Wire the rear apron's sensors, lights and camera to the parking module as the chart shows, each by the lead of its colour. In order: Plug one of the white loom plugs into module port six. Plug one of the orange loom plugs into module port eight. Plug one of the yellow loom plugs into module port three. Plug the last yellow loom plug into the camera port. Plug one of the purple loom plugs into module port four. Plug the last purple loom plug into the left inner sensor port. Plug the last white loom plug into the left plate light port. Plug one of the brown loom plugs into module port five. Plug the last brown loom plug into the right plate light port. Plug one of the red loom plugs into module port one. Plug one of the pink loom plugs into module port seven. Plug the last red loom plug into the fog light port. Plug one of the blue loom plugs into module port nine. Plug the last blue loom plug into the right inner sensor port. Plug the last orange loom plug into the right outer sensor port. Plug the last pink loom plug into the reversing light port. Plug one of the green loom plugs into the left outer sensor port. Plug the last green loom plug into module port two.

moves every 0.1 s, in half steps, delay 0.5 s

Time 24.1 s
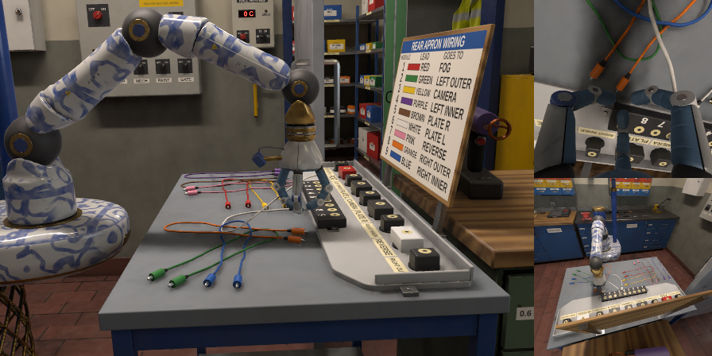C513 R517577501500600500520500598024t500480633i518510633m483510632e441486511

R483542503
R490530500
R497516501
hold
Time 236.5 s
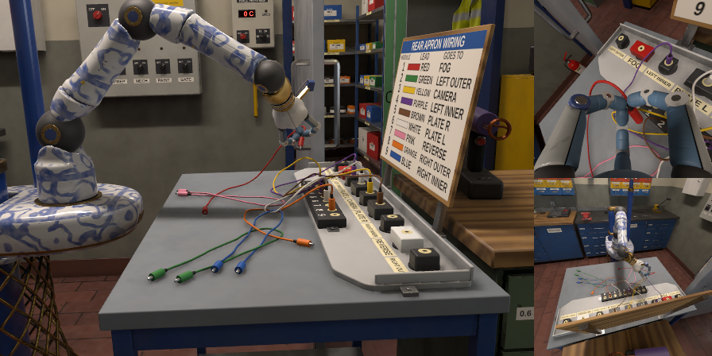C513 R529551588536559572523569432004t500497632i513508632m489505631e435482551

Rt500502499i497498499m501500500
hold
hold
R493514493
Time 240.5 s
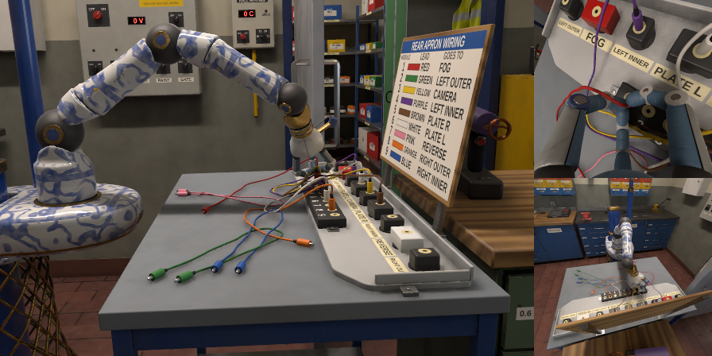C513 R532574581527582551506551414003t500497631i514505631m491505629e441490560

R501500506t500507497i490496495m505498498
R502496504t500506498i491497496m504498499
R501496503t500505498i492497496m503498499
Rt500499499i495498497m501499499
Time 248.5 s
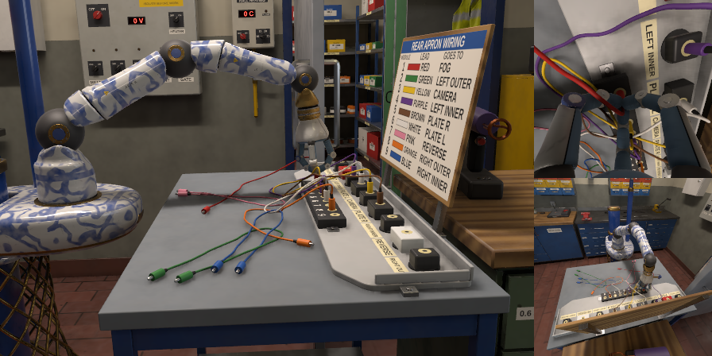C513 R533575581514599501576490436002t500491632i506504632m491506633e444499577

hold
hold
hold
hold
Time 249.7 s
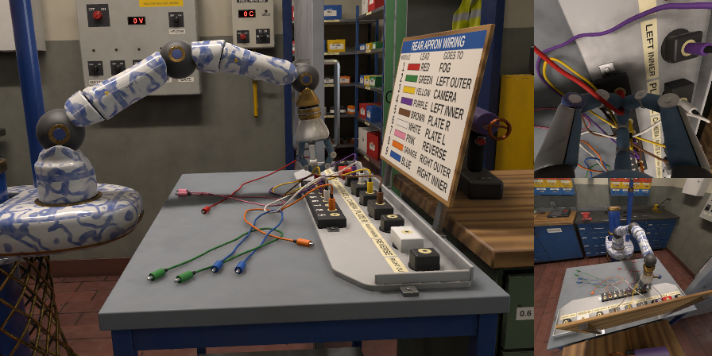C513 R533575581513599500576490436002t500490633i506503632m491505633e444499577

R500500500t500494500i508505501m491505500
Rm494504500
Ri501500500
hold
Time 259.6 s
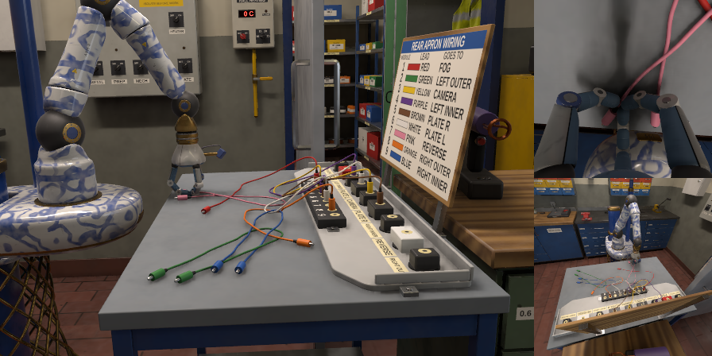C513 R446591588501600500464501407004t500486632i504503632m490506632e398462580

R498482499m503498499
R500478500i498498498m502499499
R502470501t500500501i499499500m501500501
R500464500i496497501m503498501
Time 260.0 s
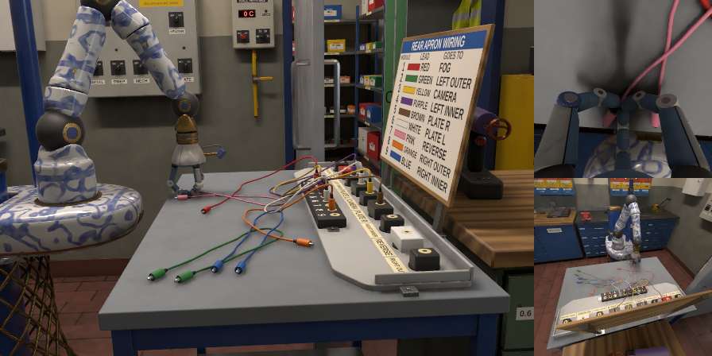C513 R446591589501600500464500407003t500487632i504503632m491506631e398462580

R498476499i496497500
R500492500m505497499
Rm506497499
Rm506497498
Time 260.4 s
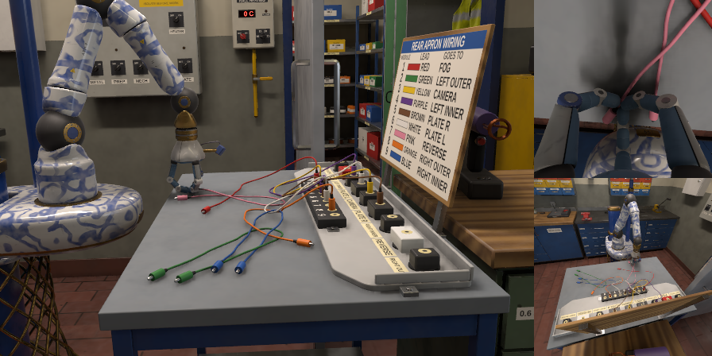C513 R446587589501600500464501407003t500487632i504503632m491505632e394461577

Rm507497498
Rm508496498
Rt500503498i496499497m504498497
Rt500506497i493497495m507497494
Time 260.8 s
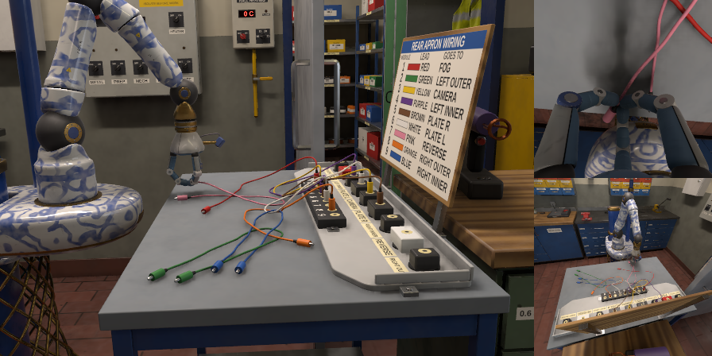C513 R445583589501600500464501407003t500485634i504501635m492504634e392460575

R501494498
R502466497t500505497m506497495
R508436491
R522416474498500499500
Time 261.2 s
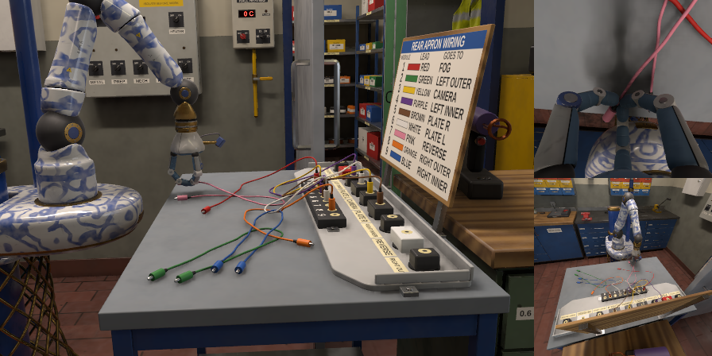C513 R445583589501600500464500407002t500485634i504501635m493503636e392460575

R540410455493502495500
R560424437490504490500
R575446423487508487500m507497495
R583466417484510482500
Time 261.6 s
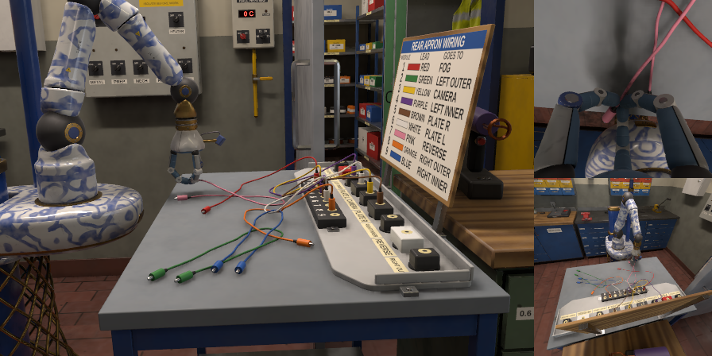C513 R446578588501600500464501407001t500486634i504501634m492504635e388458570

R587480414479510478500t500505497i493497495
R588488417478510475500
R594492419477512470500
R597494421476512467500
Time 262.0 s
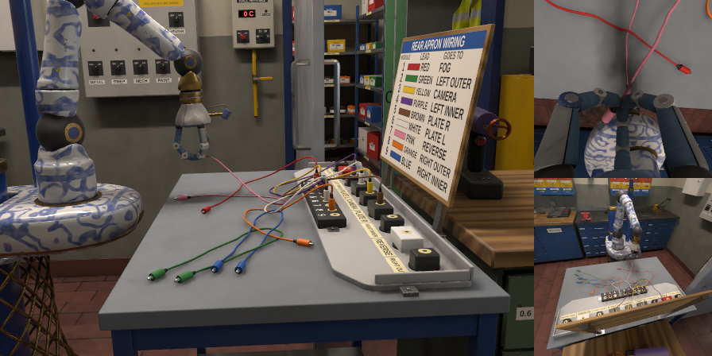C513 R456561577506600496462498408001t500486634i504501634m492504635e385456563

R601494426476512467500
R602494432476512467500
R606494434476512464500
R606492437478510465500
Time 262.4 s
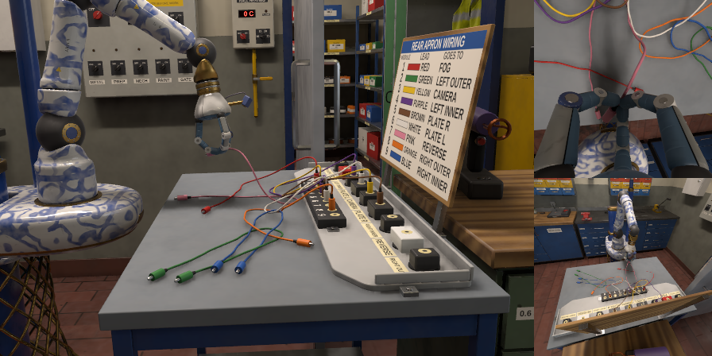C513 R475556559521596481454493412001t500487634i504501634m492504635e391458568

R609490439479508467500
R613494441483508469500
R613500444485506473500
R611512447487504477500
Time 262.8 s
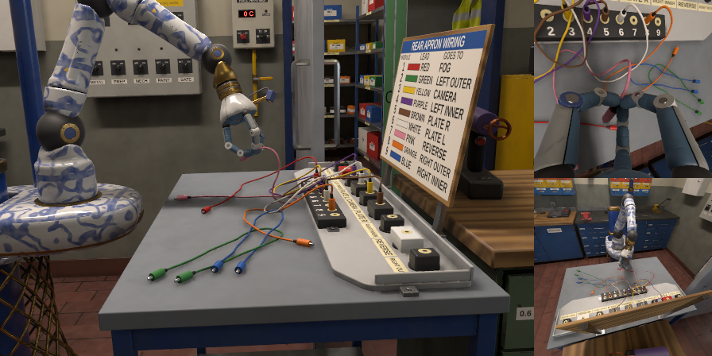C513 R497554542539584463444490418001t500487634i504501634m493504635e403464577

R600524452491502482500
R579540462492500487500
R558552472496500492500
R536552483
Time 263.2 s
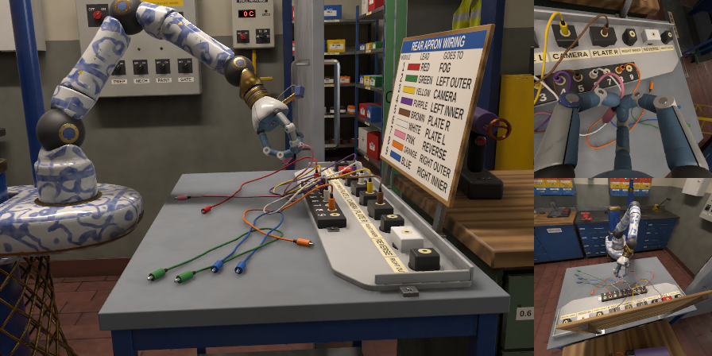C513 R521552529553568450436493423001t500487634i504501634m492504635e421476585

R517544490499500497500
R505526496t500504497
Ri494498496
hold
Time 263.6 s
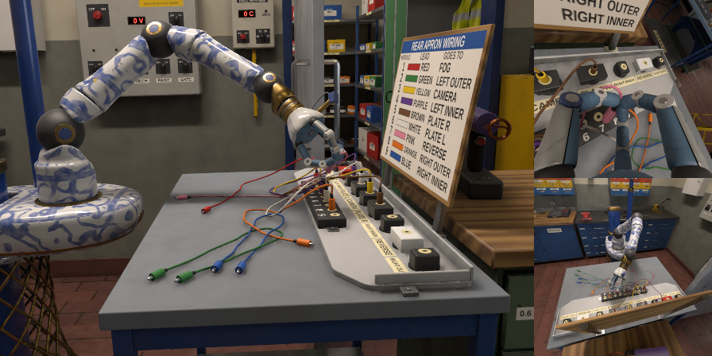C513 R541557520558559444434495425001t500487634i504501634m492504635e436491585

hold
R484512506
R469522510
R476524508
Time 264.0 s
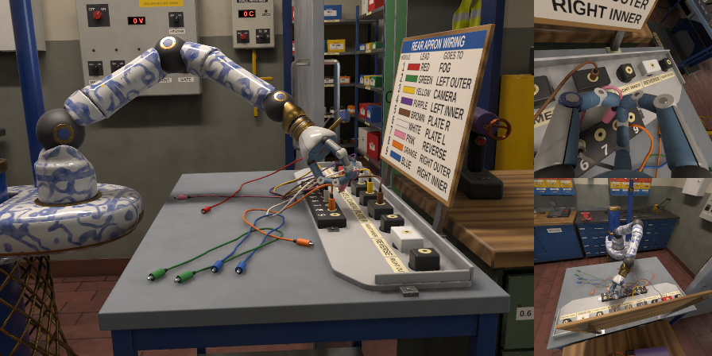C513 R544565518559558444434496425001t500487634i504501634m493504635e439496585

R490524500m506497496
R497524493
R497522493
R494514498504500505500
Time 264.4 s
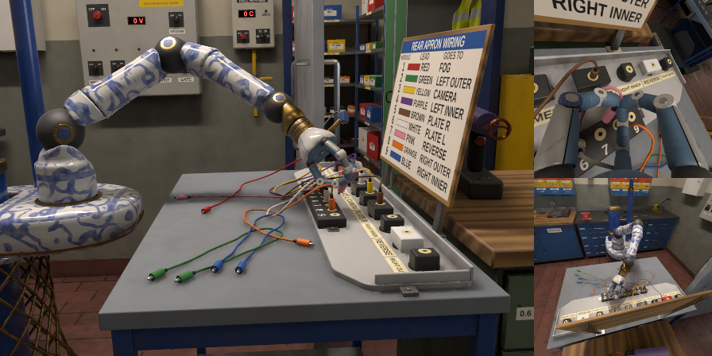C513 R542566519559558444434496425001t500487634i504501634m493504635e438496588

R489504505509500511500
R486498510514500515500
R484496516516500518500
R482496519520500521500
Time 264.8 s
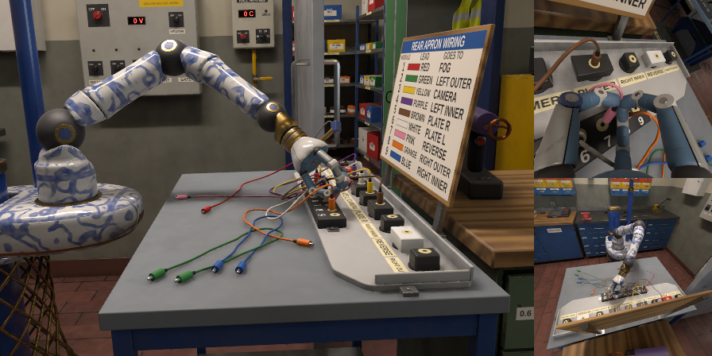C513 R540572519559558444434496425001t500487634i504501634m493504635e439498589

R482496519520498521500i493497496
R485498519518498520500m507496495
R487500515515500517500
R492502509510500510500
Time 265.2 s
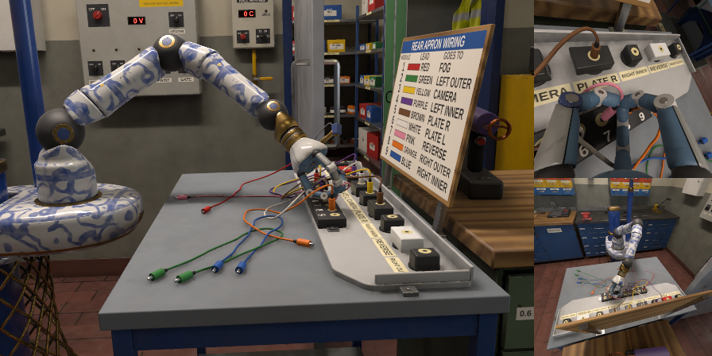C513 R538572520554566448434496425001t500487633i504501634m493504635e438491580

hold
hold
R499502502501500503500
hold
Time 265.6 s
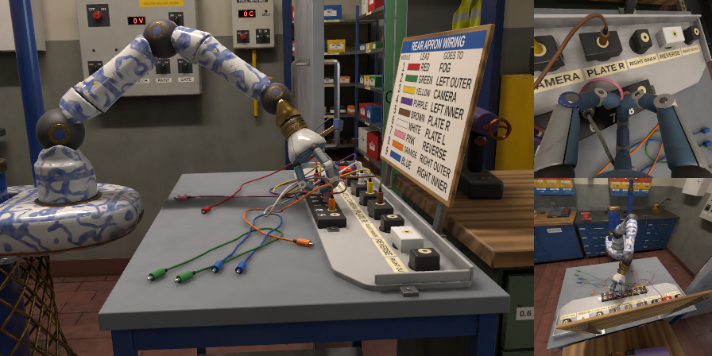C513 R534571523544579458435497424001t500487633i504501634m493504635e436485571

hold
R500508500t500505497i491496494m508495494
R500516500t500509495i487494490m512493490
R498522499t500512492i484492486m515491486
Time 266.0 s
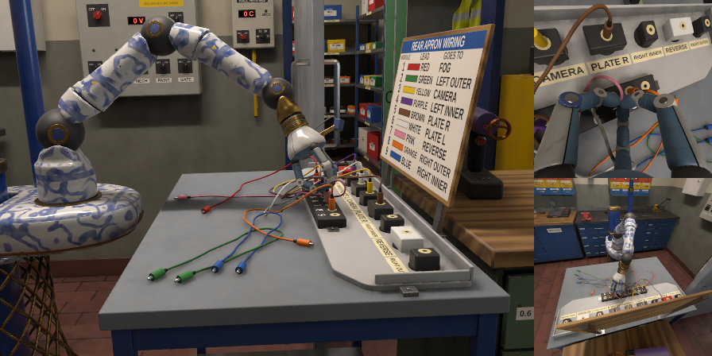C513 R533571524542581460435497424001t500487633i504501634m493504635e436485569

R497526498
R501528496t500511493
R506530495
R508530498
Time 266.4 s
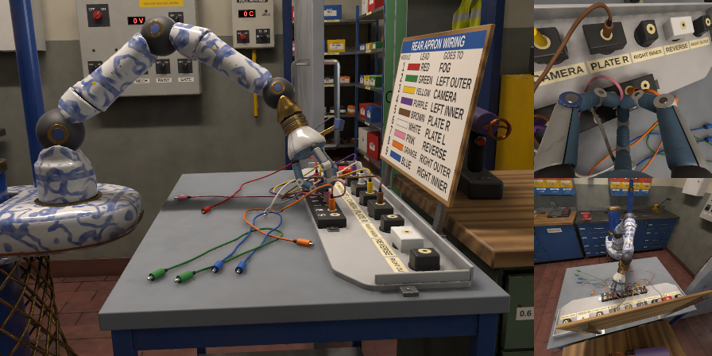C513 R533571524542582460435497424000t500487633i503501634m495504634e436485569

R506530502
R501530506m514491489
R497528505
R491524503
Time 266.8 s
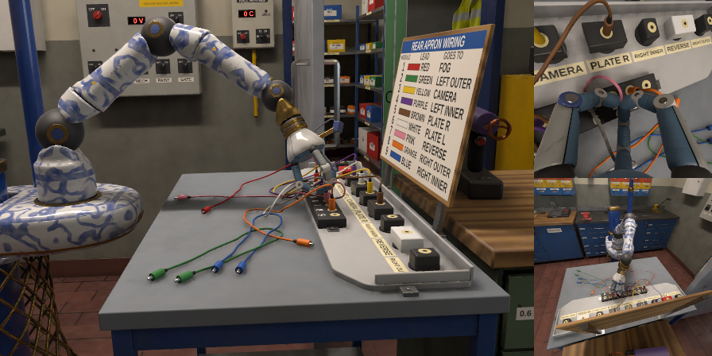C513 R533573524543581461435498424000t500487632i503500632m495504632e437486569

R490524500
R494524498
R497524498
hold
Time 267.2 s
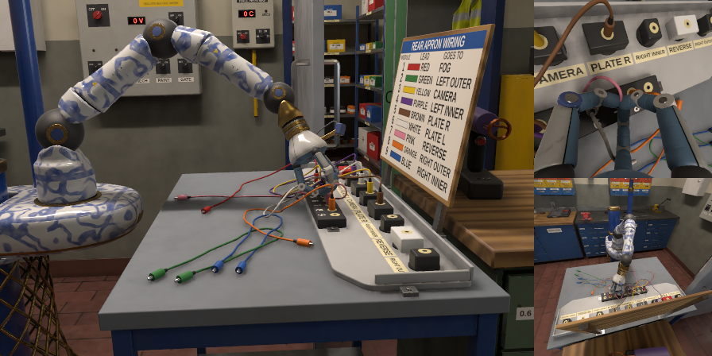C513 R534574524543581461435498424000t500487632i503500632m495504632e437486569

R496524502
hold
R496524502
hold
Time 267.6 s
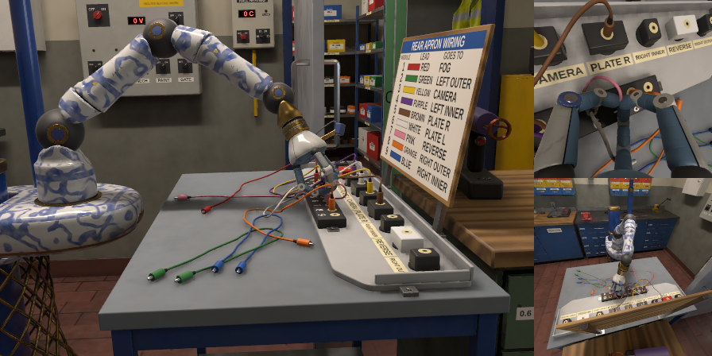C513 R534574524543581461435498424000t500487632i503499632m496504632e437486569

hold
R496512502t500509495i486495491m511492491
R496500502t500508496i488496493m509493493
R496496502t500507497i489497494m508494494
R497496501i490498495m508494494
Rt500504497i496501496m503497495
Rt500498499i506507499m495502498
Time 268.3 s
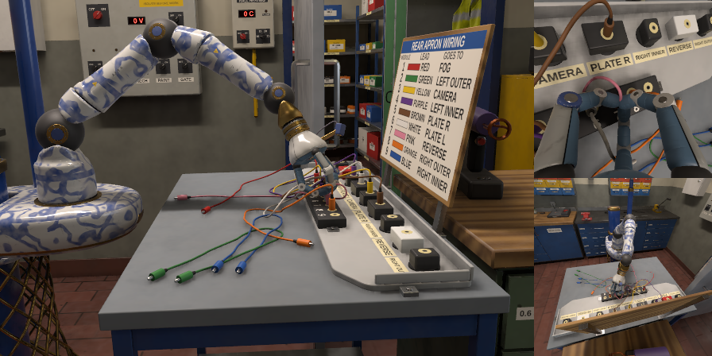C513 R534574524543581461435498424000t500487632i504499632m496504632e437486569

Rt500494500i513510500m488505499
Rt500493500i514510500m489505500
Rt500495500m491505500
Rt500498500i504503500m494503500
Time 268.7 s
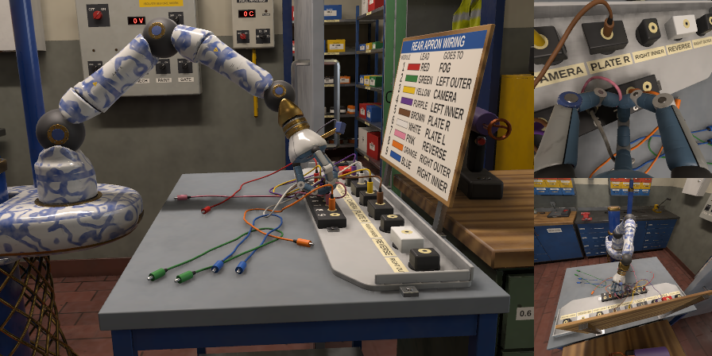C513 R534573524542582461435497424000t500487633i503499633m494504634e437486569

Rm495502500
Rm497501501
Rt500501500i500499500
R496496502m500500501
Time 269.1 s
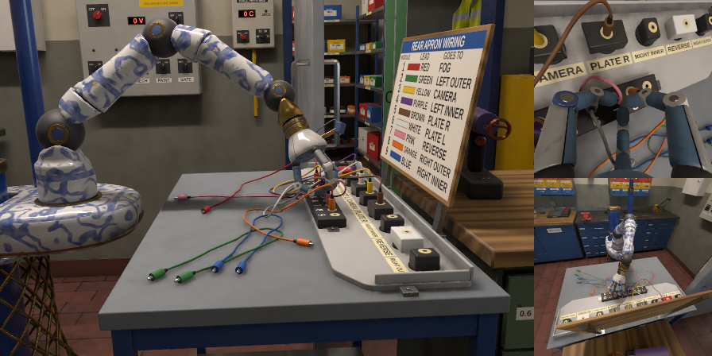C513 R533573524542582460435497424020t500481633i515509632m485509632e437486569

R479480513
R459464525m501500500
R432460539m502499500
R415466546
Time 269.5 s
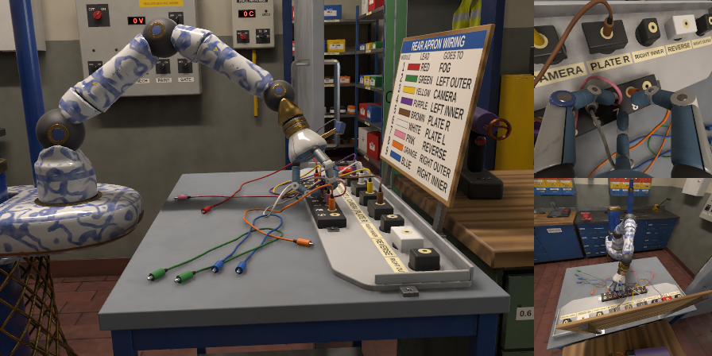C513 R533573524542582460435497424026t500480633i517510632m480511633e437486569

R412476544m502499500
R422484536
R454492522
hold
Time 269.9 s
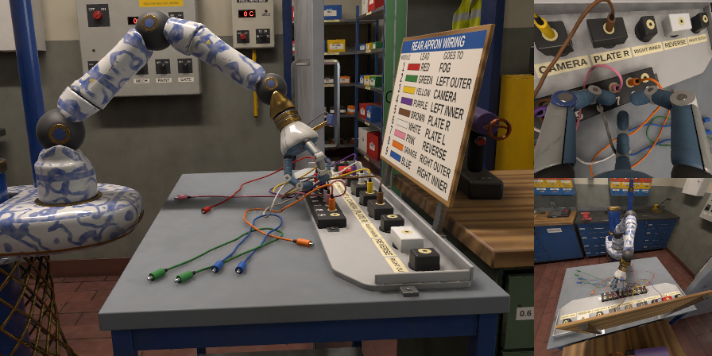C513 R525567529542582461435497424025t500480633i517510632m481511633e428478573

R500502500
hold
R494498501
R472490510
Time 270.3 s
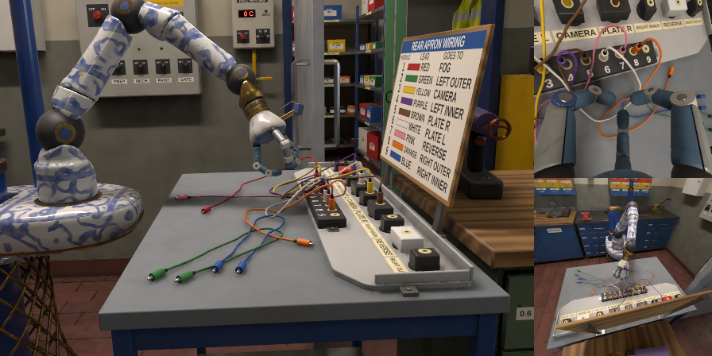C513 R509563537543582461435497424024t500480633i517510632m483510633e415470578

R448480516499496502500
R438480516497482512500
R442488511493468524500
R447496507489452534500
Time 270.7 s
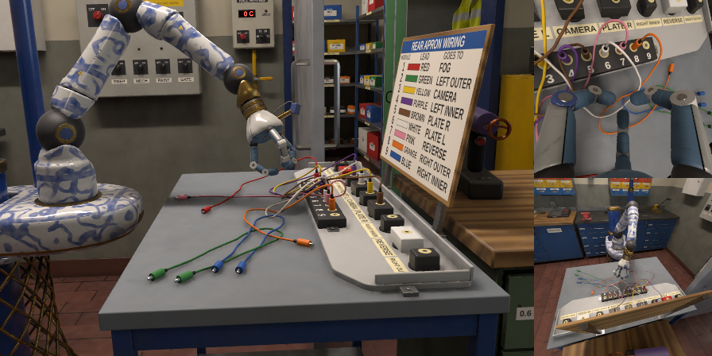C513 R509563537542582460435497424024t500480633i517510632m483510633e415470579

R449498507487440540500
R453500505491430542500
R457504502492426543500
R460506502495422540500
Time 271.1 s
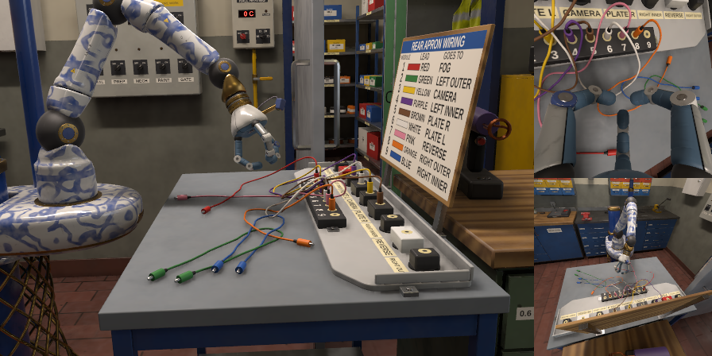C513 R497559540540584463446489417024t500480633i517510632m483510633e404463575

R462508503496422538500
R461510500498422535500
R462514499502420533500
R462516499506418531500
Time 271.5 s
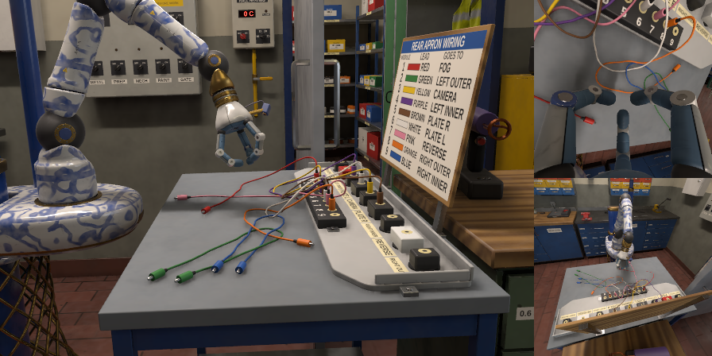C513 R486560541529592473497472404024t500480633i517510632m483510633e399460566

R461518497508418527500
R461522497509424523500
R461526497508430520500
R462532499509442516500
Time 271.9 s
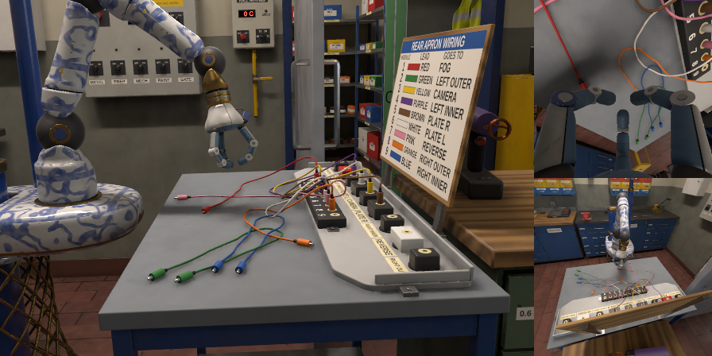C513 R477562542517597484558477422024t500480633i517510632m483510633e398459561

R463538497509458511500
R472540495505476506500
R482538498
R493524500
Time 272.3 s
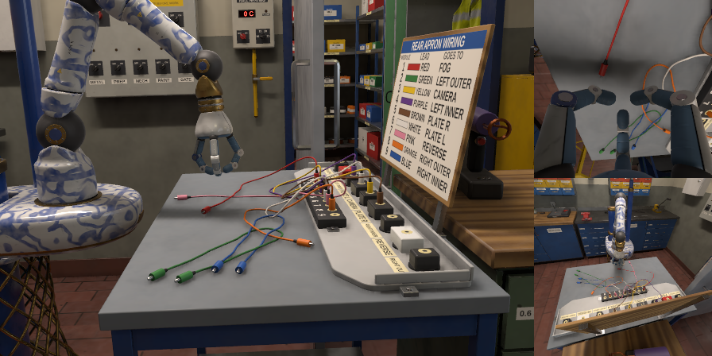C513 R469567542505600496594494466024t500480633i517510632m483510633e399459557

R497508501
R499500502500500500500
hold
R501502503
